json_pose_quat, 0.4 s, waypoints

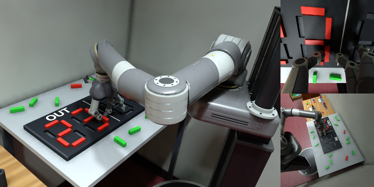R 490 75 842, -2 -4 -100, -33 -94 4, 11, tips 0 -18 175, 30 95 176, 0 16 177, -30 94 176. Camera 154 883 1439, 20 -86 -48, -95 -28 11
{"arm": {"position": [0.490, 0.075, 0.842], "rotation": [0.019, 0.985, -0.170, -0.005], "gripper": 0.011, "thumb": [0.000, -0.018, 0.175], "index": [0.030, 0.095, 0.176], "middle": [0.000, 0.016, 0.177], "ring": [-0.030, 0.094, 0.176]}}

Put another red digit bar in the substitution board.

{"arm": {"position": [0.489, 0.070, 0.855], "gripper": 0.018, "thumb": [0.000, -0.023, 0.176], "index": [0.030, 0.096, 0.176], "middle": [0.000, 0.021, 0.178]}}
